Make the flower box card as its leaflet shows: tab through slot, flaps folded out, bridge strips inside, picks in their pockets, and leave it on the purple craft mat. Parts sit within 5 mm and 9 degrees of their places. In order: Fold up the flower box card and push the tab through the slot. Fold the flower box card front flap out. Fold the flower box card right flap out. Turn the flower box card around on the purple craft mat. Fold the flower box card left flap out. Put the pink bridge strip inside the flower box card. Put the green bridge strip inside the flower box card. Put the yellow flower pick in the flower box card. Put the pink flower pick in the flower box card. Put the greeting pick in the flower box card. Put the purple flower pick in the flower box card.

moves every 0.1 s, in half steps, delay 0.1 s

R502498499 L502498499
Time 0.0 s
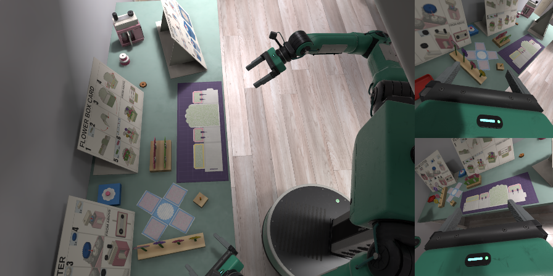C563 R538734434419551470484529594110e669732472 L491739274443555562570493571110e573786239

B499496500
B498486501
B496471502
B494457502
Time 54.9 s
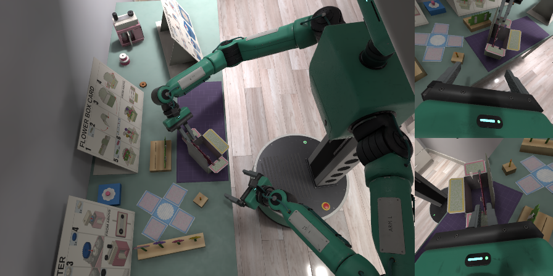C563 R477770385548565442424499436014e521745477 L521766335438562549562500578106e601686242

R450480531498532501500
R446490532498534501500
R443496534498536501512
R441502533498536501500
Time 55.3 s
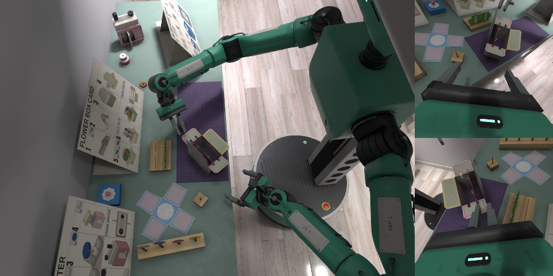C563 R467766391535565433412498453014e522744483 L521766335438562549562500578106e601686242

R443506529500534503500
R447510523501534502500
R453516515500534500500
R460526505498532501500
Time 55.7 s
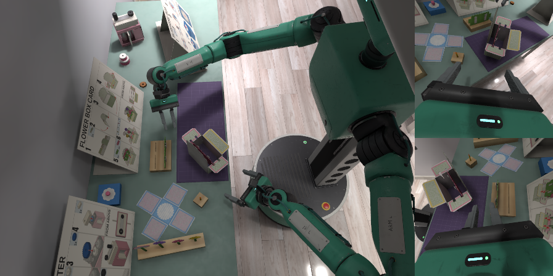C563 R455767397516565426403498476026e523744488 L521766336438562549562500578106e601686242

R469528497500526503500
R483518496500516503500
hold
hold
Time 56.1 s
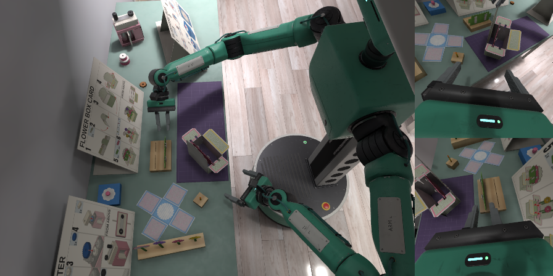C563 R448772397502565424400497494026e525747488 L521766336438562549562500578106e601686242

hold
R504510489
R507522476
R506526469
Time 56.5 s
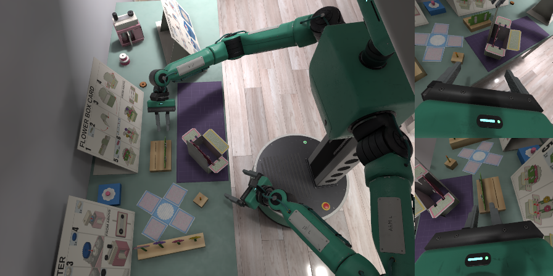C563 R448773396502565424400497495026e525747488 L521766336438562549562500578106e601686242

R503522472
R502522475
R504520476
R504512486
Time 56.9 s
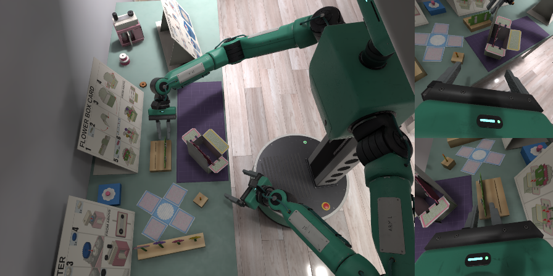C563 R448778390502565424400497495026e525749483 L521766335438562549562500578106e601686242

hold
hold
R501496502500500500474
hold
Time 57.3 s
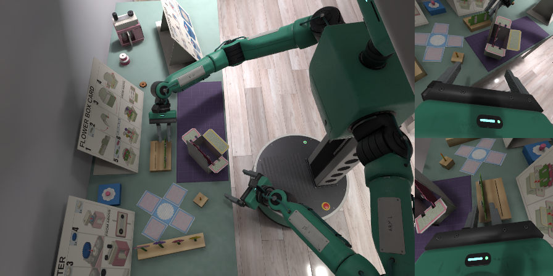C563 R449780388502565424400497495026e525750482 L521766335438562549562500578106e601686242

hold
hold
R503496503
R503480503
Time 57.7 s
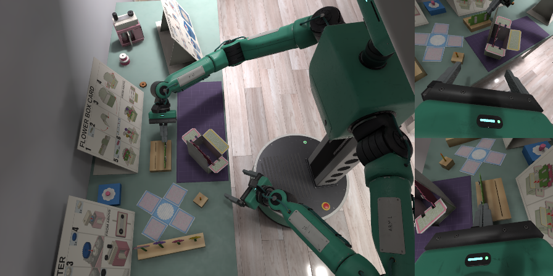C563 R448780388502565424400497495000e525750482 L521766335438562549562500578106e601686242

R504460502
R507436502
R513420503500496500500
R526406500499484498500
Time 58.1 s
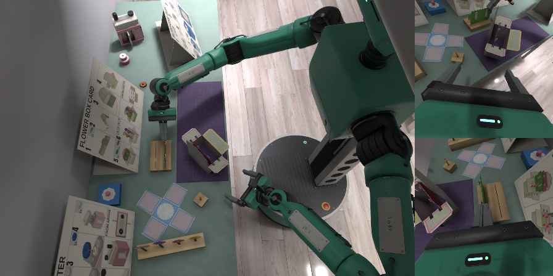C563 R449773388502565424400497495000e524747483 L521766335438562549562500578106e601686242

R540398498499472498500
R554398497499468498500
R563402498499468498500
R573410497500466497500e487474490
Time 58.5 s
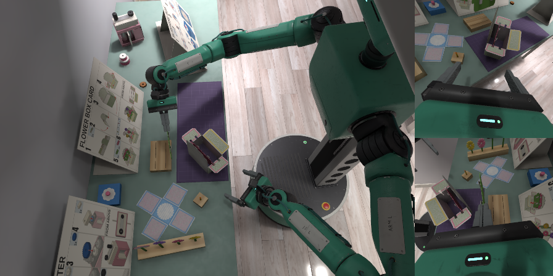C563 R456753387514565425402497479000e520739484 L521766335438562549562500578106e601686242

R580420496500464497500
R584440495500462497500
R584468495500462497500
R578512498500462497500
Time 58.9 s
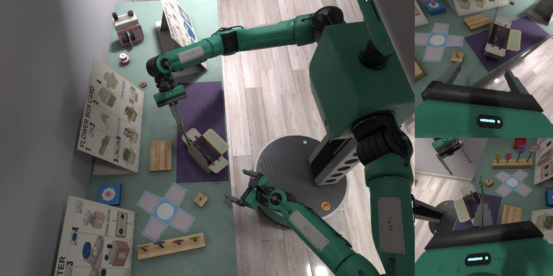C563 R472737386533565431410499456000e518735483 L521766335438562549562500578106e601686242

R567552499499462498500
R545584502499474498500
R527598501502486499500
R513588503
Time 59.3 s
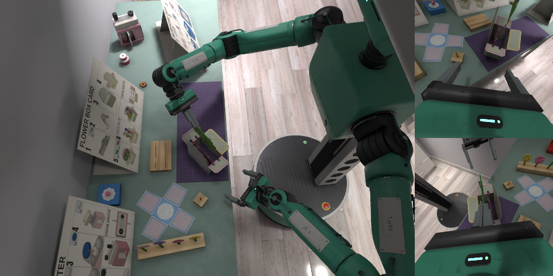C563 R485746385549565441424499435000e519740482 L521766335438562549562500578106e601686242

R507566502500498500500
R503538503
hold
hold
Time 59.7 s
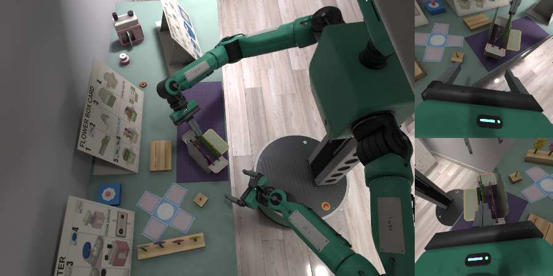C563 R487761385551565443425500433000e522745482 L521766335438562549562500578106e601686242

hold
R503502500500500503500
R504510499
R504526502
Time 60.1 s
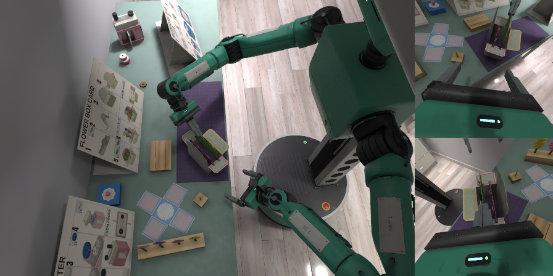C563 R487761385550565443425499433000e523745482 L521766335438562549562500578106e601686242

R503540503
R503546503
R503544500
R503536500
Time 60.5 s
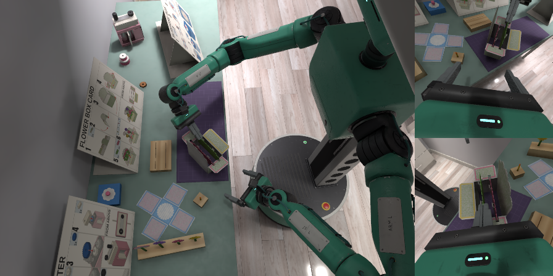C563 R487768385550565443425499433000e524748482 L521766335438562549562500578106e601686242

R501526502
R503514503
hold
hold
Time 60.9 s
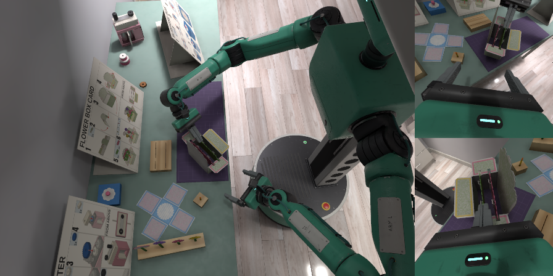C563 R487775385550565443425499433000e525750481 L521766335438562549562500578106e601686242

R501498502
R501498502500500500513 L499496498500498500488
L485488476500486500500e513510497
R500494503 L468480451499472498487e525518492
R490480516 L461476437499466498500e528520493
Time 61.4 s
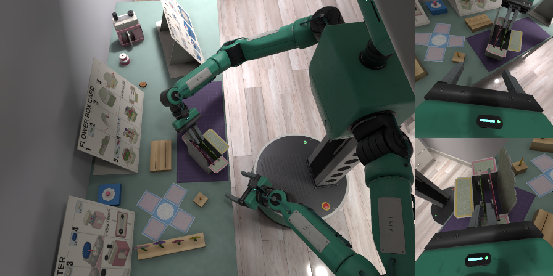C563 R487775385550565443425499434013e525750481 L520765334437562547559500581094e602686241

R479460528 L459476435499464498487e522524495
R479428525 L459476435499464498500e517526496
R490404516500502500500 L459478435499464498487e512522495
R499390514500506500500 L461476434499464498500
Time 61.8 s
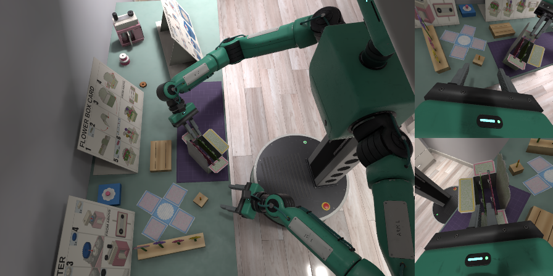C563 R484767389550565443425499434013e523747483 L511761320428563529537500593068e608691240

R502390519500514500500 L462476435499464498488
R503400532498526501500 L462474438499464498500
R502412543497534500500 L461476437499464498487
R504424549497538500500 L463482437499464498500
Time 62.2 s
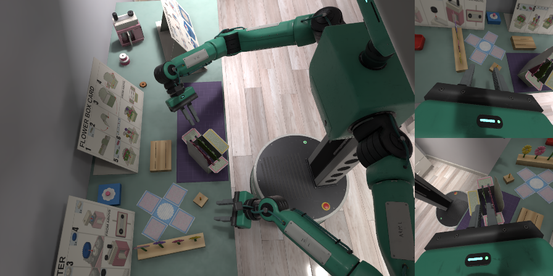C563 R484745392543566438419499442013e521740489 L502757306424565509513500599043e608692240

R504430549497540500500 L465492438499464498494
R504434549497540500500 L471520449499470498500
R502434550497540500500e524486558 L478546464499480498500
R502434550499540498500 L489568480500490500500
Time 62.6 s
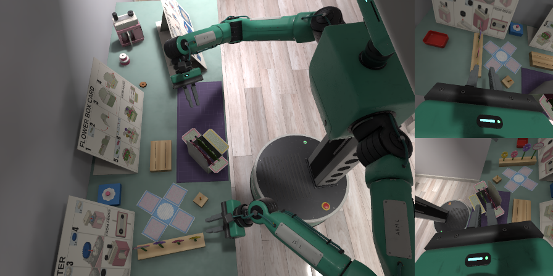C563 R484732401527565429407498463013e526737504 L495755295425566492491501600024e603691241

R502434550499540498500 L498568494
R502434550497540500500 L503544500
R502434553497540500500 L504514502
R502434553497538500500
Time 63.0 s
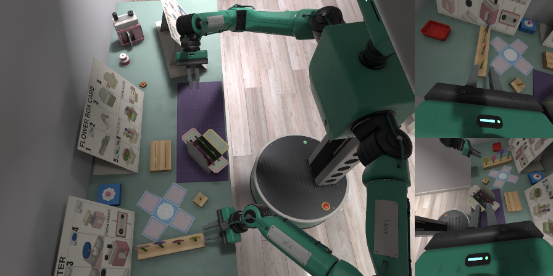C563 R484717412503564423400499495013e531732516 L493769291426566487484501599024e598695242

R502432553497538500500
R502434553497540500500
R502434553498540501500
R503434554500540500500
